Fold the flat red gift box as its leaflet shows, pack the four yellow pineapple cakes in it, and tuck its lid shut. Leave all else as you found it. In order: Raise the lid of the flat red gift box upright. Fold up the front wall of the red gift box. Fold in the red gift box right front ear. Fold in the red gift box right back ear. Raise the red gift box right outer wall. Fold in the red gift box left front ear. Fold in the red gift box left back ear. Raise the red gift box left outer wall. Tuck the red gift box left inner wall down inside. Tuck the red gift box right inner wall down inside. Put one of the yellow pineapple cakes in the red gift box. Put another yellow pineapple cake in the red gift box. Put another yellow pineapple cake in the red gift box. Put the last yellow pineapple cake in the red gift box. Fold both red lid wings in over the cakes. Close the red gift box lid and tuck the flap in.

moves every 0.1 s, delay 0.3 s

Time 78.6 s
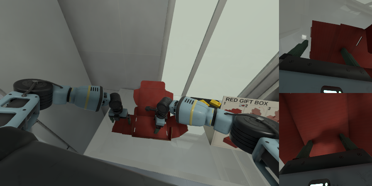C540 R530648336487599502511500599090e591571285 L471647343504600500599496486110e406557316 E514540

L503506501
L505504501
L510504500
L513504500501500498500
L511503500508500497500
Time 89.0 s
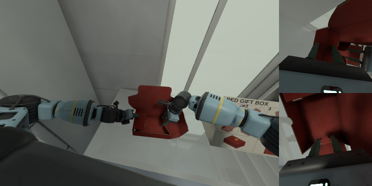C541 R542633335475597505511497599036e608565277 L498631343558569544579439491042e394568306 E514540

hold
L501508501504498509497
L502513502507497517500
L502516502506497521495e529502517
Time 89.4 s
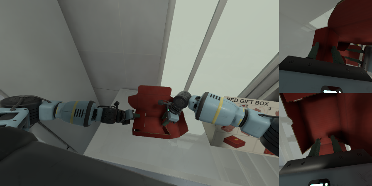C541 R542633335475597505511497599036e608565277 L498631343558569544579439491042e394569306 E514540

L500516502504499522488e532497519
L500517502503500522500e534497518
L500517501502500522496
L497515502502500523500
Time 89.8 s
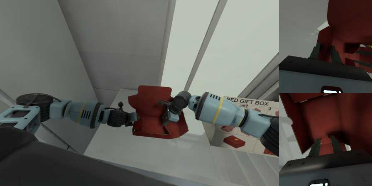C541 R542633335475597505511497599036e608565278 L498636343536577552593464489028e405569312 E514540

L495517502501500521490
L494513503501500513475
L497509502500500505500
hold
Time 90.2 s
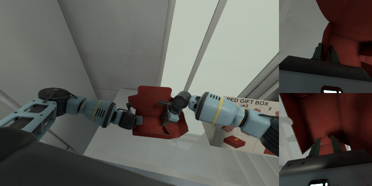C541 R542633335474597505511497599036e608565278 L497641343510583556599495489016e419569318 E514540

hold
hold
R505505496 L499509502499500500508
R505496496e501492501 L498511502
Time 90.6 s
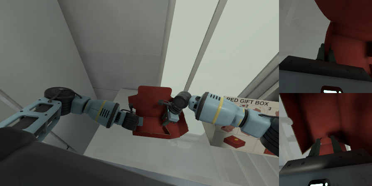C541 R542633335474597506511497599036e608565278 L496641343506582556599500489008e421569318 E514540

R505489497 L497516502499500500508
R502483500 L497519501499500501508
R500488501 L498520500
L498524500499500500500e504509498
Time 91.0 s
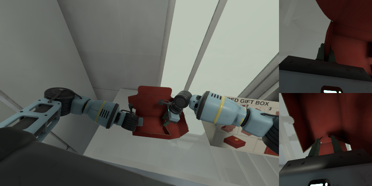C541 R543630333476597504511499599037e609562277 L495643343507582556599500488009e420570318 E514540

L498527501
L498528502
L498528502
hold
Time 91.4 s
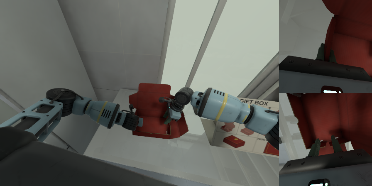C540 R543627334476597503511499599037e609561278 L496645344506584554599500489009e421570319 E514540

L500501503500500500500
hold
L501501505
hold
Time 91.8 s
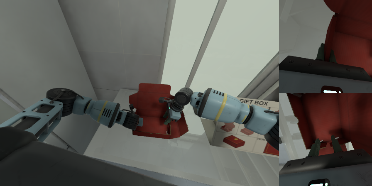C541 R543628333476597503511500599037e609561278 L496645342506587549599500489009e421569318 E514540

hold
R500503500 L500501505509500499500
L500499508516500499500
L499505507514499499500e505508498
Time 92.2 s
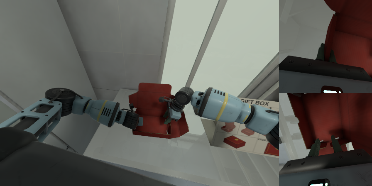C541 R543627333476597503511499599037e609561277 L496645343506586551599500489009e421570318 E514540

L499512503
L498516501
L498519500
hold
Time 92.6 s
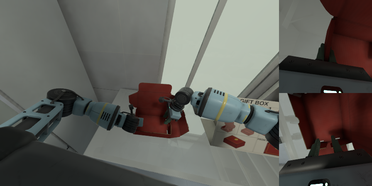C541 R543627334476597503511499599037e609561278 L497643345507579561599500488009e422570318 E514540

hold
hold
hold
hold
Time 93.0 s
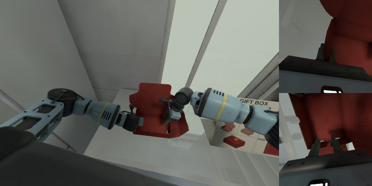C541 R543628334476597503511500599037e609561278 L497644346507580560599499488009e422570318 E514540

L497518499
L497519499
L496521500
L496522500
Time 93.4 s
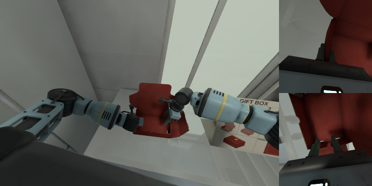C541 R543628334476597503511500599037e609561278 L497644346507580560599499488009e422571318 E514540

hold
hold
hold
hold
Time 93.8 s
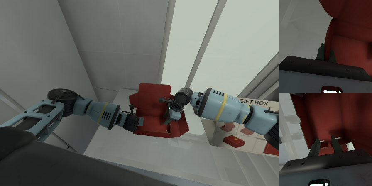C541 R543628334476597503511499599037e609561278 L497644346507580559599500489010e422571318 E514540

L495522500507499500509
L494522501
L493522501
L492522501
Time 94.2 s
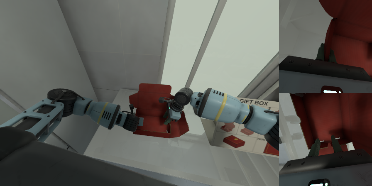C541 R543628334476597503511499599037e609561278 L497644346507580559599499489010e421571318 E514540

hold
hold
hold
L492523501507499501505
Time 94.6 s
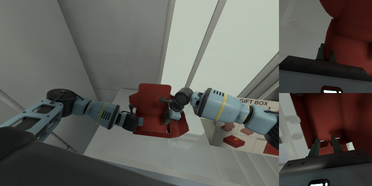C541 R543628334476597503511499599037e609561278 L496644346508580559599499489010e421571318 E514540

hold
L492524501
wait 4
L493520501506499501500
L494516501
L495511501505499501500
L496507501
L498503501505500501500
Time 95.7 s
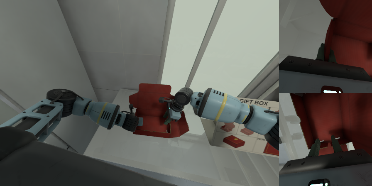C541 R543628333476597503511500599037e609561278 L496644346508580559599499488009e421571318 E514540

L499500501504500501510
L499500502503500500508
hold
hold
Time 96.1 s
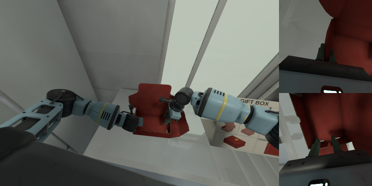C541 R543627333476597503511499599037e609561277 L496643345507580560599500489009e421571317 E514540

hold
hold
R507490501499511499503 L499504500500500500492
R514477502499522498500 L499504500500500500483e503499501
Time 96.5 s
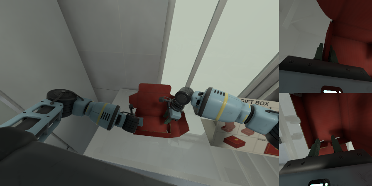C541 R543627333476597503511499599037e609561277 L496643345507578562599500489017e421571317 E514540

R517472502500527498500 L499508500
R519477501500530499500 L499511500
R520484502500532500500 L499512500
R519490503500532501495e512491491 L499512499500500501500
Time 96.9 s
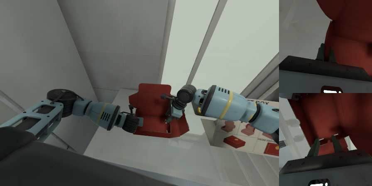C541 R547620334479597508532499595040e613555275 L496643346507578562599500489009e421570318 E514540

R516495503501531502500e511493491
R515497502502531502493
R514499501503531503500
R515499502504531504494
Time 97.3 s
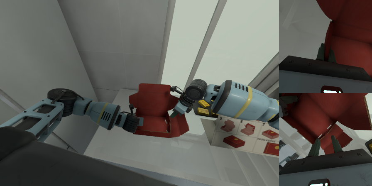C541 R555613335485597518572499569035e619551271 L496643346507578562599500489009e422570318 E514540

R518500502504531504500
R524501502505531503500
R535506502505528502500e515502483
R543512501504522502500e518503478
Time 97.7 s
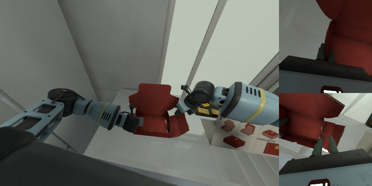C541 R562612335491595529596500529022e623552267 L496643346507578562599500489009e422570318 E514540

R538514500503513501500
R527513500501506500497
R514507501500502500497
R505503501
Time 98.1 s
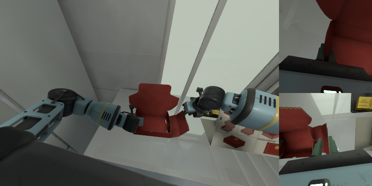C541 R578615335500593537600503492022e630554259 L496643346507578562599500489009e422570318 E514540

hold
hold
hold
hold
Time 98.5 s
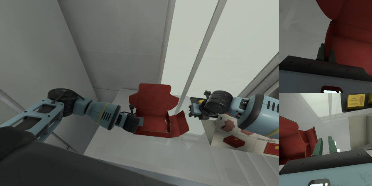C541 R583618335501593538599503489019e631555257 L497643346506578562599500489009e422570318 E514540

hold
R500500503
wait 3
R499510502
R498520503
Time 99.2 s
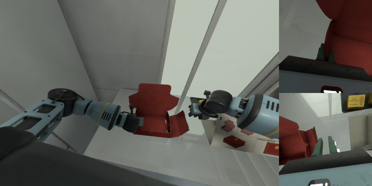C541 R583617335501593538599503489019e631555257 L497643346506578562599500489009e422570318 E514540

R498523502
R497519501500500501507
R488511502501500503500
R477504504501500507507e495503506
